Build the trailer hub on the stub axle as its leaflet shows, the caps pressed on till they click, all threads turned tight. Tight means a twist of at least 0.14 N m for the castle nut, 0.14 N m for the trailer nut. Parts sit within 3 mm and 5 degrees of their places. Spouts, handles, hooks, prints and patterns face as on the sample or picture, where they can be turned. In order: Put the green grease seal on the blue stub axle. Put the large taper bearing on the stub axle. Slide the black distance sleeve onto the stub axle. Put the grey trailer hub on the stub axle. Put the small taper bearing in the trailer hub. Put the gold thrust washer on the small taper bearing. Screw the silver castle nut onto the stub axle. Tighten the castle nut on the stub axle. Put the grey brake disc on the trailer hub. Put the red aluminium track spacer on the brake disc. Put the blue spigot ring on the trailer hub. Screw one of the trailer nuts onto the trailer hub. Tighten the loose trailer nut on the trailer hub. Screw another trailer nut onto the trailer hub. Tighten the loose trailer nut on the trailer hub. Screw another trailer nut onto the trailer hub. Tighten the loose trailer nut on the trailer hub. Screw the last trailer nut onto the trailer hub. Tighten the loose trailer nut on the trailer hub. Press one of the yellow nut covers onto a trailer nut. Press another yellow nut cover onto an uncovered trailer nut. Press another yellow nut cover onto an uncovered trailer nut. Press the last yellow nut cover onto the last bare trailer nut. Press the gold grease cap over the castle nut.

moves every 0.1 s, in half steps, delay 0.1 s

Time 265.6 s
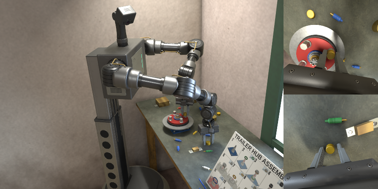C525 R581743573500600500401500483039e545635542 L556722628500600500594500466024e582625675

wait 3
R503500500
hold
hold
R503500500500500500479
hold
hold
R501502498
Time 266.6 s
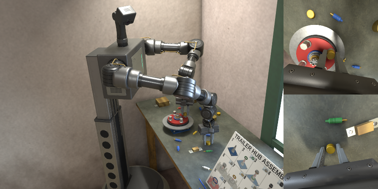C525 R582742573500600500401500483026e545635542 L556722628500600500594500466024e582625675

hold
hold
R501502498500500500493 L499512502
L499504502500500500500
L500502500
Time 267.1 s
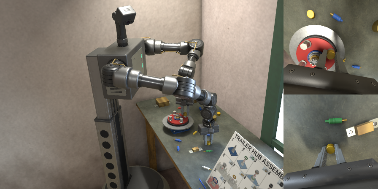C525 R582742573500600500401500483024e545635542 L556722628500600500594500466024e582625675

L500502500
L500502500500500500510
L500502500500500500509
hold
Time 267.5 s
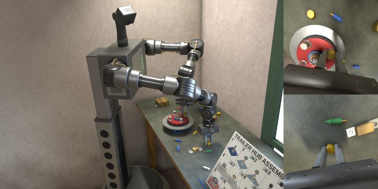C525 R582742573500600500401500483024e545635542 L556722628501600501594500466024e582625674

L500500500
hold
hold
R498490503 L500488500
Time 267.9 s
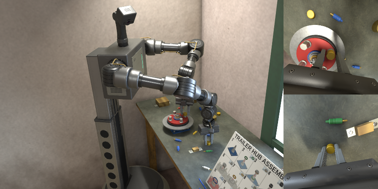C525 R582742573500600500401500483024e545635542 L556722628500600501594500466033e582625674

R495466506 L502466501
R482444521 L512454507
R458434546 L529456514
R438434571 L555474526500500500506
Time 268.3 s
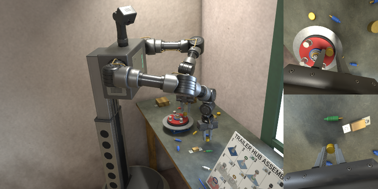C525 R579735576501600500401501483024e545630540 L557715629500600501594500466033e583621676

R426440584499500502500e509462522 L584498537
R420448588e514466535 L603518546
R419450590e512470544 L611530549500498500500
R419452590e513474554 L611534549
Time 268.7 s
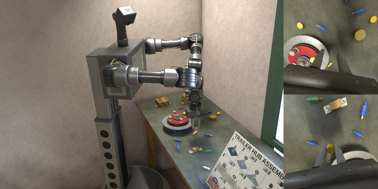C525 R564723593501600500401501483024e546622543 L575715636500600501594500466039e584618687

R422458586 L609534548
R434474573 L609534548
R452498552 L610538549500498500500
R474510528 L608540545e500522500
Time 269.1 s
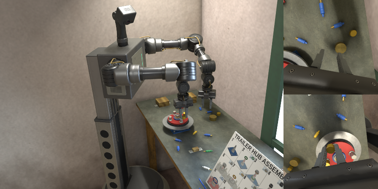C525 R549715609501600500401500483024e548618554 L598722646500600500594501467039e584622696

R490508510 L602548543e498524486
L581548532e497532480
L552546521
L523538509
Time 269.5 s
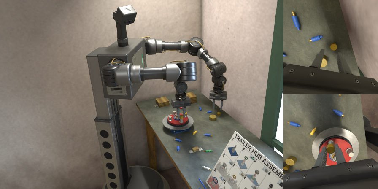C525 R547717611500600500401500483024e549620558 L617732654499600500595501467039e584627694

L509518502500498497500
hold
L498500499
hold
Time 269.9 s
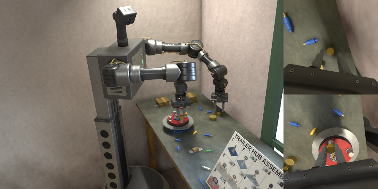C525 R547717611500600500401500483024e549620558 L619736655500600500595500468039e584631692

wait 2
R499500502
hold
R497500500
hold
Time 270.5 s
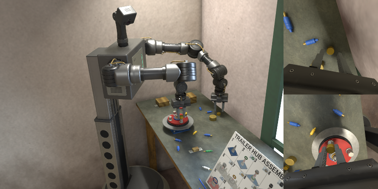C525 R547717611500600500401500483024e549620558 L619736655500600500595500468039e584631693

hold
hold
R500502500 L498516499
R500506500 L498532499
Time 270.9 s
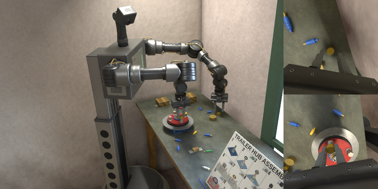C525 R547717611500600500401500483024e549620558 L619736655500600500595500468039e584631693

R500516500 L497536500
R500522500 L500528500
R500522500 L500516500
R500518500 L498506499
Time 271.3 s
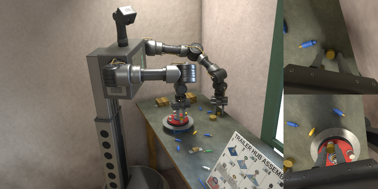C525 R547720611500600500401500483024e549622558 L618742655500600500595500468039e583636691

R498514499
R499512502
R500518500
R500520500
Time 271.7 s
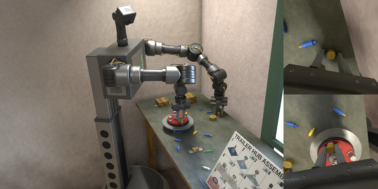C525 R547722611500600500401500483024e549624558 L618742655500600500595500468039e583637691

hold
R499518502
hold
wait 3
L504502501
